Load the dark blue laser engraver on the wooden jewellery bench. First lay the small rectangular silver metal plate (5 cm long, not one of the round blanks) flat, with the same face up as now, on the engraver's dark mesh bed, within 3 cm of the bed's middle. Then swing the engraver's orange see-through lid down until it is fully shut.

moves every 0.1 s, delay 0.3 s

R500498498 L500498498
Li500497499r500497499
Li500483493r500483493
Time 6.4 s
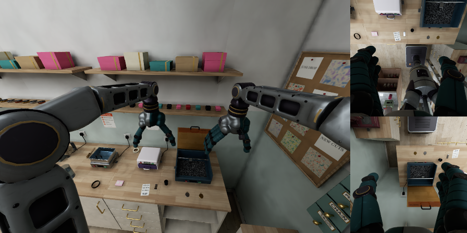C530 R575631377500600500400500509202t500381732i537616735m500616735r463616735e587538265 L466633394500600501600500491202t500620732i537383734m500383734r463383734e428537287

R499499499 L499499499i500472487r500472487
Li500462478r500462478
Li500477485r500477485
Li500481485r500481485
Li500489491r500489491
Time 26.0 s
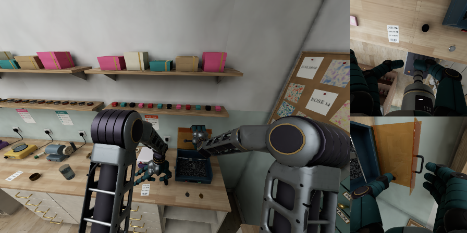C530 R546670449507545589501411545106t500431732i537566734m500566734r463566734e572549299 L463725384488599499599512508029t500530708i537336707m500473711r463336707e458551315

hold
hold
R500499507
R500500516
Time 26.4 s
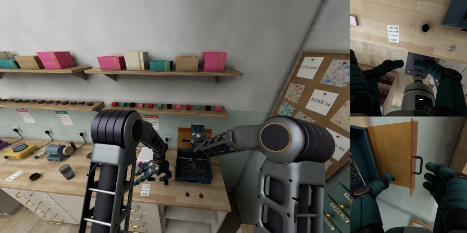C530 R545670451508542590504409542106t500431732i537566734m500566734r463566734e569551303 L463725384488599499599512508029t500530708i537336707m500473711r463336707e458551315

R501501527
R501501534 L499499499
R502502537
R502502536500500500500
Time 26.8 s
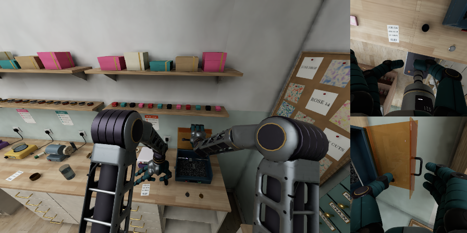C530 R545671456508542590503409542106t500431732i537566734m500566734r463566734e569552305 L463725384488599499599512508029t500530708i537336707m500473711r463336707e458551316

R502505532498500501500
R502509528495500501500
R502514521492500501500
R501517515490499501500
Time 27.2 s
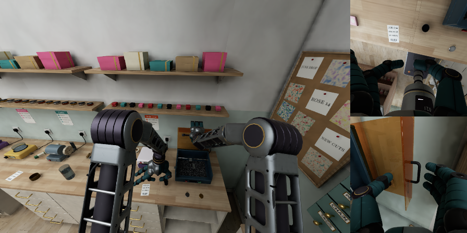C530 R546673471509543590504410543106t500431732i537566734m500566734r463566734e566558313 L463725384488599499599512508029t500530708i537336707m500473711r463336707e458551315

R500517507489499501500
R501517501488500501500e447507509
R498513496489500501500e432508506
R496511492491500500500
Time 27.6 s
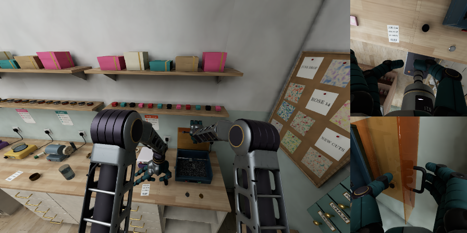C530 R547679479508553585505415553106t500431732i537566734m500566734r463566734e558562319 L463725384488599499599512508029t500530708i537336707m500473711r463336707e458551315

R497508487493501500500
R498507477494502499500
R499506466495502499500 L501498499
R497505454
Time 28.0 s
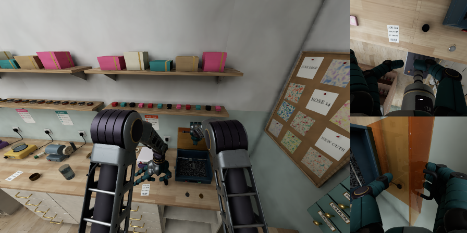C530 R546687478505567574506426567106t500431732i537566734m500566734r463566734e538564321 L463725384488599499599512508029t500530708i537336707m500473711r463336707e458551315

R498505446
R498507442498500500500
R497511441496500501500
R496517442495500501500
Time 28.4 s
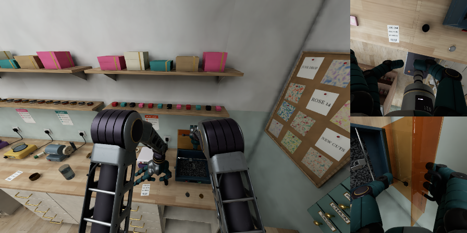C530 R545689464506570571506429570106t500431732i537566734m500566734r463566734e532560315 L464725384488599499599512508029t500530708i537336707m500473711r463336707e459551315

R495521444495500501500
R496526445494500500500
R497530447494500500500
R496535450494500501500
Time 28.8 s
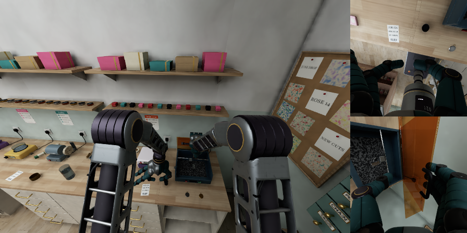C530 R543693441507571570507430571106t500431732i537566734m500566734r463566734e548550305 L463725384488599499599512508029t500530708i537336707m500473711r463336707e458551316

R497538454495500501500m500499501
R497542458495500501500
R497544462495499501500m500499500
R498544467495499501500e511520525
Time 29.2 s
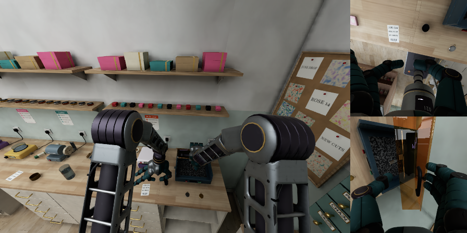C530 R541705421506575566507434575106t500431732i537566734m500566734r463566734e556548302 L463725384488599499599512508029t500530708i537336707m500473711r463336707e459551316

R498544472495500501500e509523528
R498541479496500501500
R498539483496499501500
R499533488497499501500
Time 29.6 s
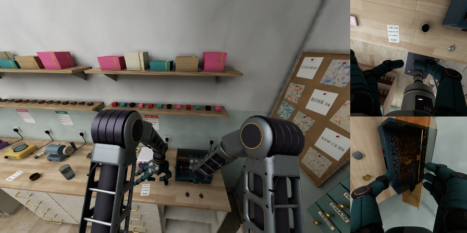C530 R540724407506578562507438578106t500431732i537566734m500566735r463566734e561554309 L463725384488599499599512508029t500530708i537336707m500473711r463336707e458551316

R500528491
R500522494498500500500
R500517495
R499511497
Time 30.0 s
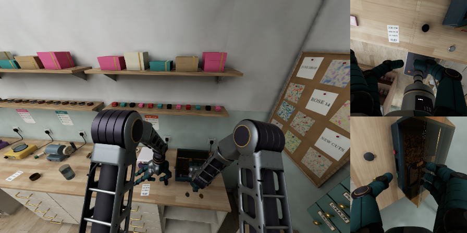C530 R539738401506581559507441580106t500431732i537566734m500566735r463566734e563564320 L463725384488599499599512508029t500530708i537336707m500473711r463336707e458551315

R500507497
hold
hold
R500498499499500501500
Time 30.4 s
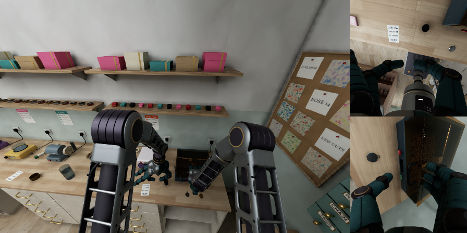C530 R539746399506581558507442581106t500431732i537566734m500566735r463566734e562569325 L463725384488599499599512508029t500530708i537336707m500473711r463336707e459551315

hold
hold
hold
hold
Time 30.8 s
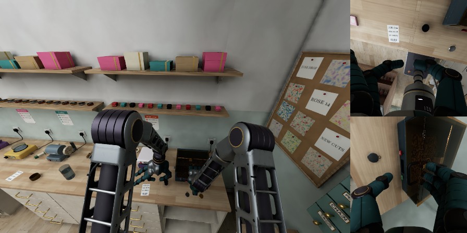C530 R539747399505582557508443582106t500431732i537566734m500566735r463566734e563570326 L463725384488599499599512508029t500530708i537336707m500473711r463336707e458551316

hold
R501499499
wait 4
R500500499
R500501499
R501502499
R501501499
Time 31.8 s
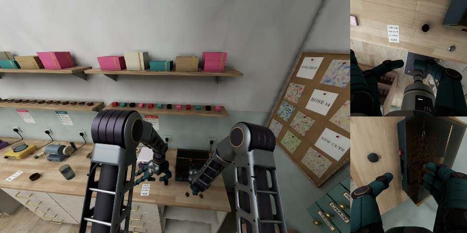C530 R539747399505582557508443582106t500431732i537566734m500566735r463566734e563570326 L463725384488599499599512508029t500530708i537336707m500473711r463336707e458551316

R500501499
R500501499m500501500
R500502499
R500503499
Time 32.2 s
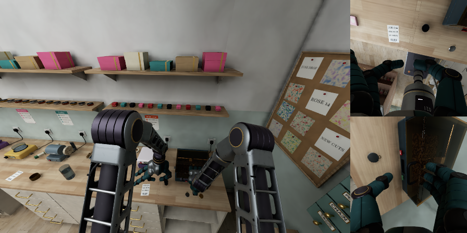C530 R540749399505582557508443582106t500431732i537566734m500566735r463566734e563571326 L463725384488599499599512508029t500530708i537336707m500473711r463336707e458551316

R500498499500500500500
Rm500499500
hold
hold
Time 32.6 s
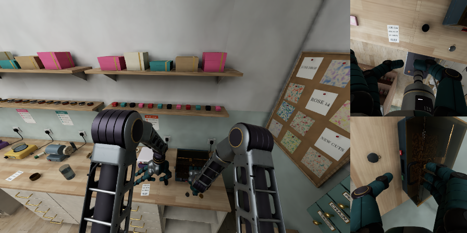C530 R540749399505582558508442581107t500431732i537566734m500567734r463567734e564572327 L463725384488599499599512508029t500530708i537336707m500473711r463336707e459551316

hold
hold
R499490497
R499481495
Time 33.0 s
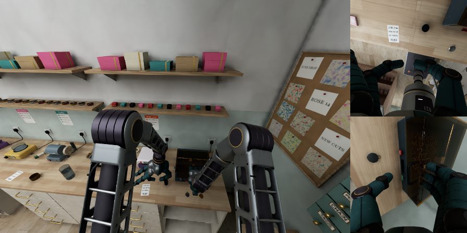C530 R540749399505581558508442581107t500431732i537566734m500566734r463566734e563572327 L463725384488599499599512508029t500530708i537336707m500473711r463336707e458551316

R499469489
R499463482
R497459475
R497462471
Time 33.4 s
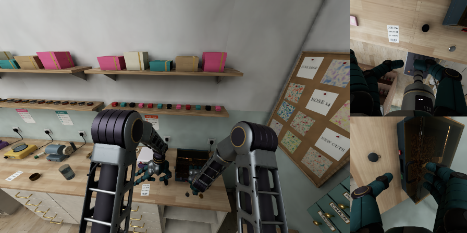C530 R539745398505582558508442581106t500431732i537566734m500566734r463566734e563569324 L463725384488599499599512508029t500530708i537336707m500473711r463336707e458551315

R498468473499500499500
R498475476
R498483482
R499489487
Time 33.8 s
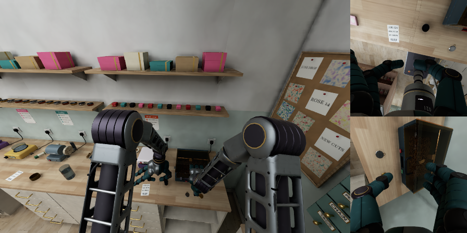C530 R539729388505581558508442581106t500431732i537566734m500566734r463566734e564555311 L463725384488599499599512508029t500530708i537336707m500473711r463336707e459551316

hold
hold
R500499499
hold
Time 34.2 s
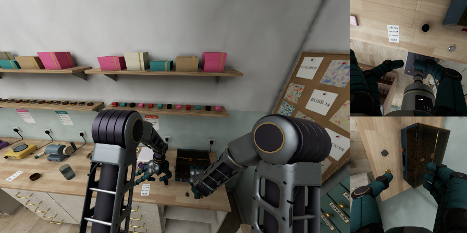C530 R538723382505582557507443582106t500431732i537566734m500566734r463566734e563548301 L463725384488599499599512508029t500530708i537336707m500473711r463336707e459551316

hold
hold
hold
R499498499
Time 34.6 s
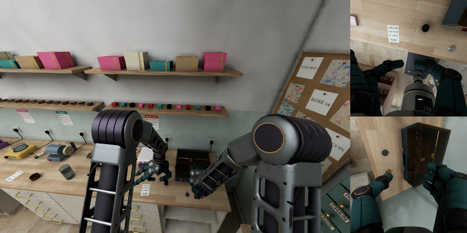C530 R538723382505582557507443582106t500431732i537566734m500566734r463566734e563548300 L463725384488599499599512508029t500530708i537336707m500473711r463336707e459551316

hold
hold
R500498499
hold
hold
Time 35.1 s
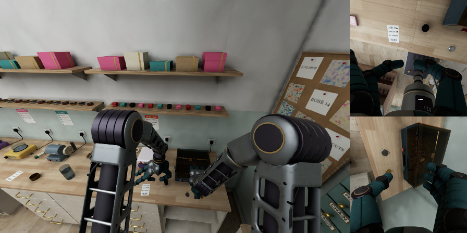C530 R538723382505582557507443582106t500431732i537566734m500566734r463566734e563548300 L463725384488599499599512508029t500530708i537336707m500473711r463336707e458551316

hold
hold
hold
hold
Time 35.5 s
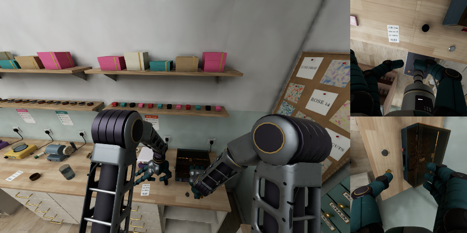C530 R538722382505582557507443582106t500431732i537566734m500566734r463566734e563548300 L463725384488599499599512508029t500530708i537336707m500473711r463336707e458551316

hold
hold
hold
hold
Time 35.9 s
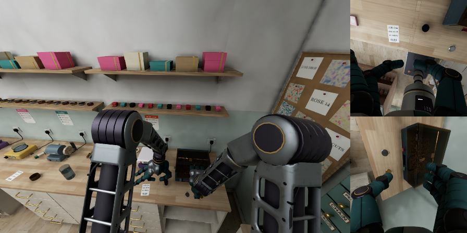C530 R538722382505582557507443582106t500431732i537566734m500566734r463566734e563548300 L463725384488599499599512508029t500530708i537336707m500473711r463336707e458551316

done
